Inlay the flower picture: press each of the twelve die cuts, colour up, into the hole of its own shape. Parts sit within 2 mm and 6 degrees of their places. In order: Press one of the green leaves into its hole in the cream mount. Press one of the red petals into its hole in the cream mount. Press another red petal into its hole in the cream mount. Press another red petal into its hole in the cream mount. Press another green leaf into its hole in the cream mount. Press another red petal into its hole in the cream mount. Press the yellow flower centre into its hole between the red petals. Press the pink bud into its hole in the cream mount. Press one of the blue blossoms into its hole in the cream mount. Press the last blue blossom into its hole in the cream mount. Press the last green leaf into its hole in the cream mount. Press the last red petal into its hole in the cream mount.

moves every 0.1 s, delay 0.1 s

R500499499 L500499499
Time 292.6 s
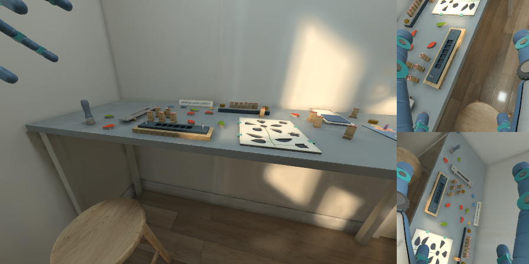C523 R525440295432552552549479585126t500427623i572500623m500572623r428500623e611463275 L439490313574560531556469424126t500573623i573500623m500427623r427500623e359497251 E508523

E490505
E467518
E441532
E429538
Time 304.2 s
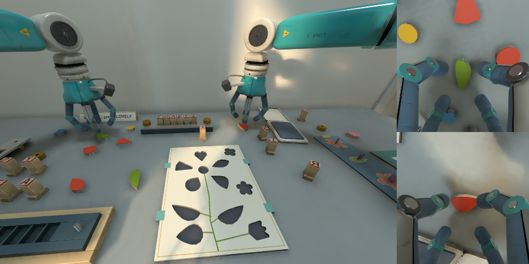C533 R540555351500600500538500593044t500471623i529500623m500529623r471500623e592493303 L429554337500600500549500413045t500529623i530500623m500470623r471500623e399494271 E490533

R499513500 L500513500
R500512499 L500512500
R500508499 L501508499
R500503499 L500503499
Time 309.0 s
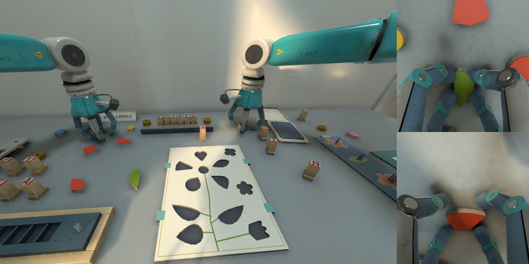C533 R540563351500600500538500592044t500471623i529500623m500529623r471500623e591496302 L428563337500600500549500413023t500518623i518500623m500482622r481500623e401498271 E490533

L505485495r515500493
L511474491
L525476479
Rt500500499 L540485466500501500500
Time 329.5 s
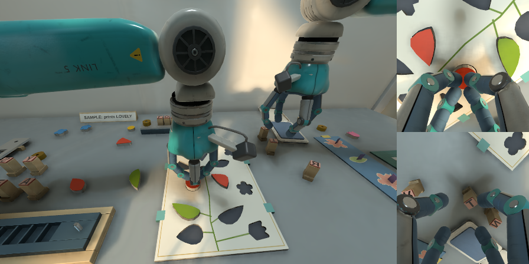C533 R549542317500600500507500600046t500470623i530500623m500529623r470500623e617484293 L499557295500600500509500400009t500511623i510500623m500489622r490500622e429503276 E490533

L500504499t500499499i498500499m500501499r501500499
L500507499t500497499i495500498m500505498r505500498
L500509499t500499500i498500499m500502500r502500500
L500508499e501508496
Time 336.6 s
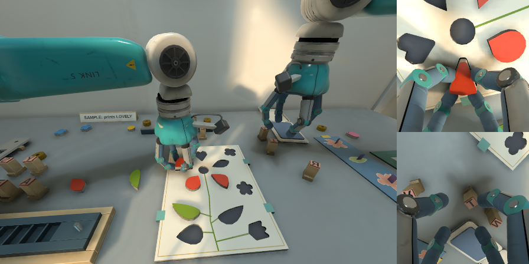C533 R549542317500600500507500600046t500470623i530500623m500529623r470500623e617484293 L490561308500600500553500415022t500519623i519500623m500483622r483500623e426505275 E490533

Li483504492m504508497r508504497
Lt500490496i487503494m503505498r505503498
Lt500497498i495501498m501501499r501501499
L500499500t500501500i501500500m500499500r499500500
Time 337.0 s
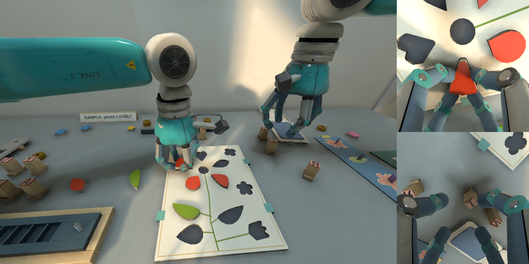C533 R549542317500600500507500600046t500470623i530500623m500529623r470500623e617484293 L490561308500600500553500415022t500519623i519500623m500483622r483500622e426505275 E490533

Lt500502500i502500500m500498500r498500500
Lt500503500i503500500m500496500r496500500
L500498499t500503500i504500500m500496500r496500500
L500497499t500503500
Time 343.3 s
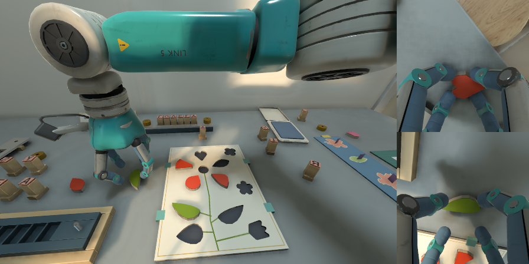C533 R468557299500600500542500591046t500470623i530500623m500529623r470500623e540499297 L377563261500600500515500401027t500520624i520500624m500480624r479500624e356471203 E490533

Lt500494497i490500495m500510495r510500495
Lt500491495i486500492m500514493r515500493
Lt500492497i489500495m500510496r512500495
hold
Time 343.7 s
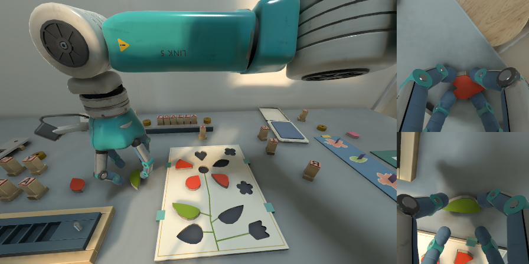C533 R468557299500600500542500591046t500470623i530500623m500529623r470500623e540499297 L377563261500600500515500401024t500519623i518500623m500481623r480500623e356471203 E490533

Lt500493497i490500496m500509496
R500500500t500504500i496500500m500495500r505500500
R500506501t500505500i495500500m500494500
R499512501t500505500i495500500m500494500r506500500
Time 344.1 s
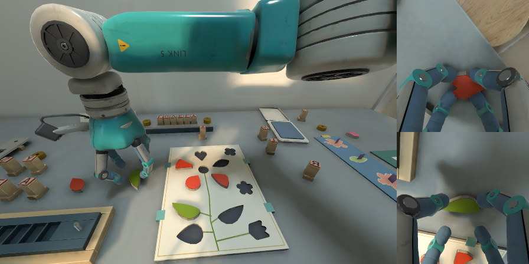C533 R468558299500600500542500591040t500473623i527500623m500526624r473500623e539500296 L377563261500600500515500401025t500519623i518500623m500481623r480500623e356471203 E490533

R499513500t500505500i495500500m500494500r506500500
R500511500t500505500i495500500m500494500r506500500
R500506500t500505500i495500500m500494500r506500500
Rt500505500i495500500m500494500r506500500
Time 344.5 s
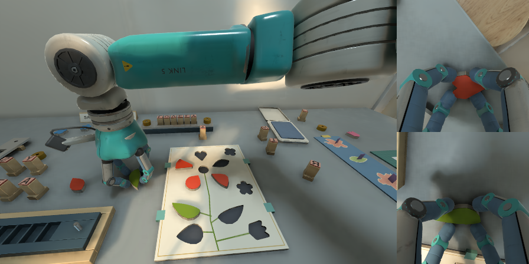C533 R468563300500600500542500591027t500479623i522500623m500520624r480500624e539502295 L377563261500600500515500401025t500519623i518500623m500481623r480500623e356471203 E490533

R500499499t500505500i494500500m500494500r506500500
Rt500502499i496500498m500496498r504500498
Rt500505497i491500496m500490495r510500495
Rt500509495i486500493m500485492r515500492
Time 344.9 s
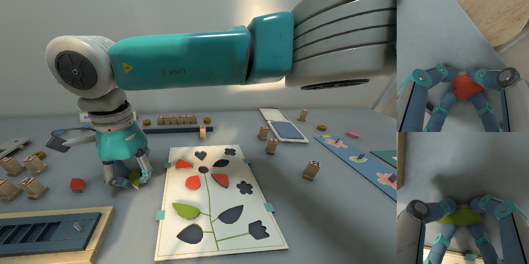C533 R468563299500600500542500591024t500480623i520500623m500518624r482500623e539502295 L377563261500600500515500401025t500519623i518500623m500481623r480500623e356471203 E490533

Rt500511495i485500493m500485492
Ri485500493
hold
hold
R501489499
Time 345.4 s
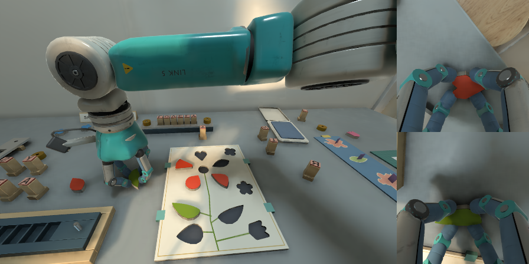C533 R468563299500600500542500591022t500481623i520500623m500517623r483500623e539502295 L377563261500600500515500401025t500519623i518500623m500481623r480500623e356471203 E490533

R504480498501499500500
R515479494501492500500
R526483489500483500500 Lt500492496i490501495m499509496r511501495
R532488486499474500500 Li490501495m499509496r511501495
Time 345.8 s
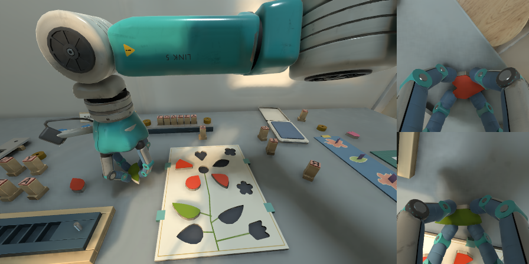C533 R472556298500600501534499594022t500481623i520500623m500517623r483500623e546499299 L377563261500600500515500401025t500519623i518500623m500481623r480500623e356471203 E490533

R534493485500468500500e532499510 Li490501495m499509496r511501495
R534497485500466499500e531499508 Li490501495m499509496r511501495
R534498485500465499500e530497507 Li490501496m499509496r511501495
R534499485500465499500e530496506 Li490501496m499509496r511501495
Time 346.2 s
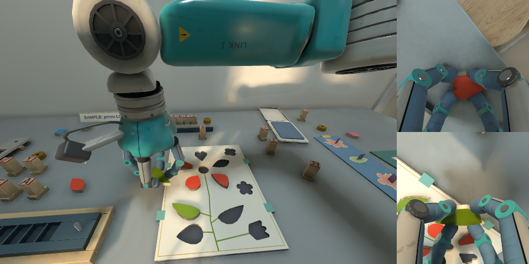C533 R487554292500600500486499599022t500481623i520500623m500517623r483500623e559498303 L377563261500600500515500401025t500519623i518500623m500481623r480500623e356471203 E490533

R534499485500466499500 Li490501496m499509496r511501495
R535500485500466499500 Li490501496m499509496r511501495
R534501486500466500500 Li490501496m499509496r511501495
R534503486500465500500i485499493m501487494r513499494 Li490501496m499509496r511501495
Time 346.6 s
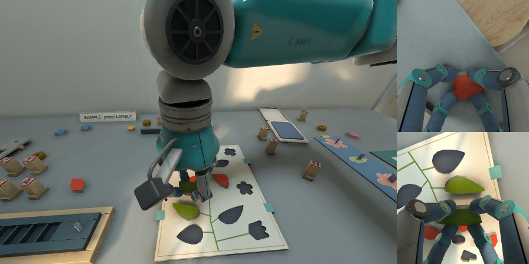C533 R500554286500600501444499583022t500481623i520500623m500517623r483500623e569496305 L377563261500600500515500401025t500519623i519500623m500481623r480500623e356471203 E490533

R532505486500466499500 Li490501496m499509497r511501496
R524507489500473499500i485499493m501487494r513499494 Li490502496m499509497r511501496
R515508493500481499500i485499493m501487494r513499494 Li490502496m499509496r511502495
R507506497499490499500i485499493m501487494r513499494 Li490502496m499509496r512502495
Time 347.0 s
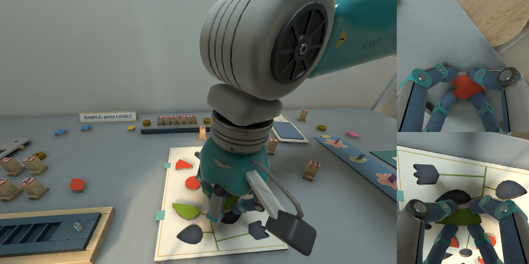C533 R513556280499600501412499547022t500481623i520500623m500517623r483500623e580493305 L377563261500600500515500401025t500519623i519500623m500481623r480500623e356471203 E490533

Ri485499493m501487494r513498494 Li490502496m498509496r512502495
R500499500500500500500i485498493m501487494r513498494 Li490502496m498509496r512502495
Ri485498493m501487494r513498494 Li490502496m498509496r512502495
Ri485498493m501487494r513498494 Li490502496m498509496r512502495
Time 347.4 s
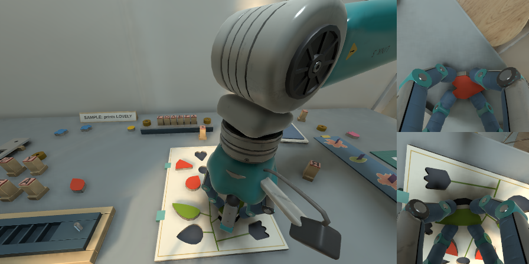C533 R515558280500600500408500539022t500481623i520500623m500517623r483500623e581493305 L377563261500600500515500401025t500519623i519500623m500481623r480500623e356471203 E490533

R500502500i485498493m501487494r513498494 Li490502496m498509496r512502495
R501505500500499500500i485498493m501487494r513498494 Li490502496m498509496r512502495
R501506499i485498493m501487494r513498494 Li490502496m498509496r512502495
R500505499i485498493m501487494r513498494 Li491502496m498509496r512502495
R500504499i485498493m501487494r513498494 Li491502496m498509496r512502495
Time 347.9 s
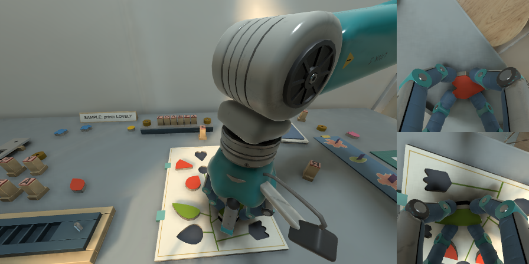C533 R515561280500600500408500538022t500481623i520500623m500517623r483500623e581494305 L377563261500600500515500401025t500519623i519500623m500481623r480500623e356471203 E490533

R500503499i485498493m502487494r513498494 Li491502496m498508496r512502495
Ri485498493m502487494r513498494 Li491502496m498508496r512502495
Rt500510495i485498493m502487494r513498494 Li491502496m498508497r512502495
Ri485498493m502487494r513498494 Li491502496m498508497r512502495
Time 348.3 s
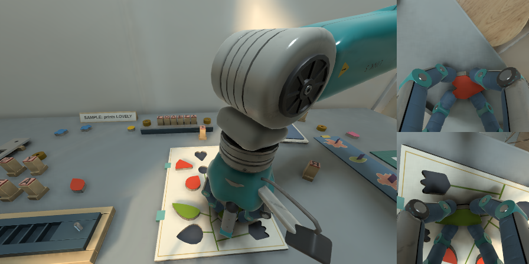C533 R515562280500600500408500538022t500481623i519500623m500517623r483500623e581495305 L377563261500600500515500401025t500519623i519500623m500481623r480500623e356471203 E490533

Ri485498493m502487494r513498494 Li491502496m498508497r512502495
Rt500508497i489498495m501490496r510498496 Li491502496m498509497r512502495
Rt500503499i496499499m500497499r503499499 Lt500492496i490502496m498509497r512502495
R501499500t500499500i501500500m500501500r499500500 Li490502496m498509497r513502495
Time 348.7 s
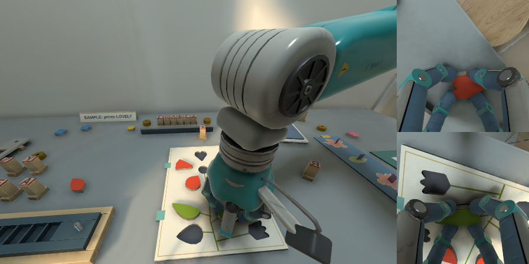C533 R515562280500600500408500538022t500481623i520500623m500517623r483500623e581495305 L377563261500600500515500401025t500519623i519500623m500481623r480500623e356471203 E490533

Rt500498500i502500500m500502500r498500500 Li490502496m498510496r513502495
Rt500497500i503500500m500503500r497500500 Li490502496m498510496r513502494
R500499499t500497500i503500500m500503500r497500500 Lt500491496i490502496m498510496r513502494
R500497499t500497500i503500500m500503500r497500500 Li489502496m498510496r513502494
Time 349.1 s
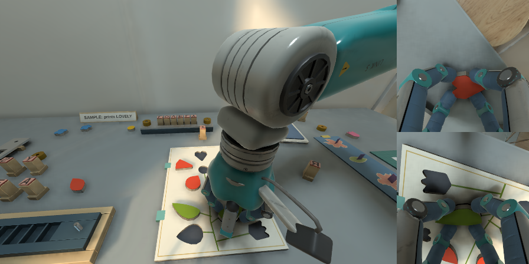C533 R515562280500600500408500538028t500478623i522500623m500519623r480500623e582495305 L377563261500600500515500401025t500519623i519500623m500481623r480500623e356471203 E490533

R500491499 Li489502495m498510496r513502494
R500487499i501500500m500503500r498500500 Li489502495m498511496r514502494
R500490500r498500500 Li488502495m498511495r514502494
R500495500m500502500 Lt500490496i488502495m498511495r514502494
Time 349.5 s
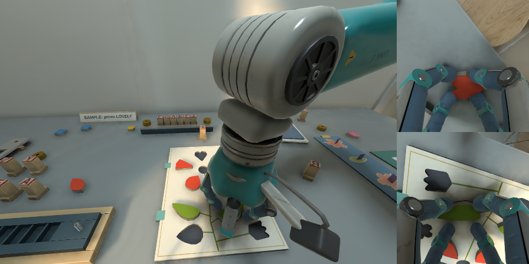C533 R515558280500600500408500538033t500476623i524500623m500523623r477500623e581492305 L377563261500600500515500401024t500519623i518500623m500481623r480500623e356471203 E490533

Li488502495m498511495r514502494
Lt500490495i488502494m498511495r515502493
Rt500504500i496500500m500496500r504500500 Li487502494m498512495r515502493
R501499499t500512500i488500500m500488500r512500500 Lt500489495i487502494m498512495r515502493
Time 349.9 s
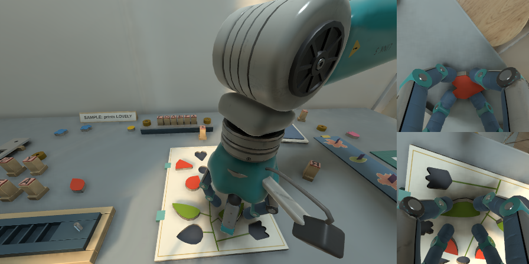C533 R515558280500600500408500538034t500476623i524500623m500524623r476500623e582492305 L377563261500600500515500401024t500519623i518500623m500481623r480500623e356471203 E490533

R503498499m500488500r512500500 Li487502494m498512494r516502492
Rt500509500i491500500 Li487502494m498512494r516502492
Rt500504498i493500497m500493497r507500497 Li487502494m498512494r516502493
Rt500503500i497500500m500496500r503500500 Li487502494m498512495r515502493
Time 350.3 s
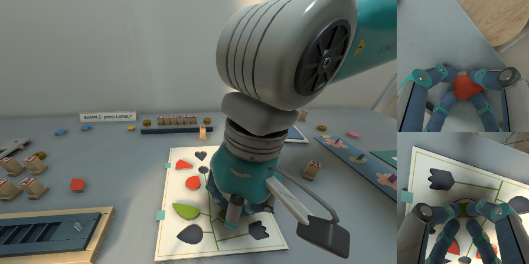C533 R516558280500600500408500538012t500487623i514500623m500513624r487500624e582492305 L377563261500600500515500401024t500519623i518500623m500481623r480500623e356471203 E490533

R500499499t500502499i497500498m500496498r504500498 Li487502494m498512495r515502493
R500501499t500505498i493500497m500492496r508500496 Li487502494m498512495r515502493
R500504499t500501500i499500500m500499500r501500500 Li487502494m498513495r515502493
R500507499t500503499i495500498m500495498r505500498 Li487502494m498513495r515502493
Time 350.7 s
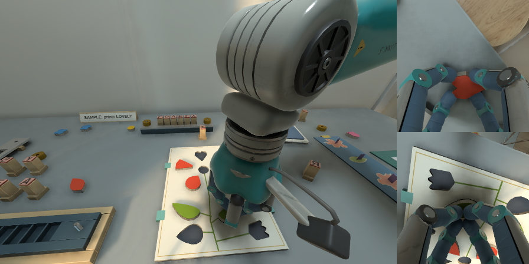C533 R516558279500600500408500538002t500492622i509500621m500507621r492500621e582493305 L377563261500600500515500401024t500519623i518500623m500481623r480500623e356471203 E490533

R500509499t500499502i501500502m500502502r498500502 Li487502494m498513494r515502493
R500508500t500501499i498500499m500497499r503500499 Li487502494m498513494r515502493
R500508500t500505498i492500496m500492496r508500496 Li487502494m498512494r515502493
Rt500507496i489500494m500489494r511500494 Li487502494m498512494r516502493
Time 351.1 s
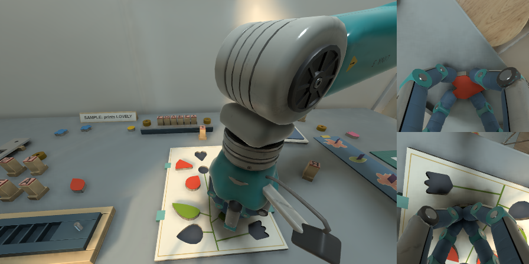C533 R516561280500600500408500538002t500492622i508500622m500507622r492500622e582494305 L377563261500600500515500401024t500519623i518500623m500481623r480500623e356471203 E490533

R501508500500500500500i489500494m500489494r511500494 Li487503494m498512494r516502493
Rt500507497m500489494r511500494 Li487503494m498512495r515502493
Li487503494m498512495r516502493
R502505500m500489494r511500494 L500496500i487503494m498512495r516503492
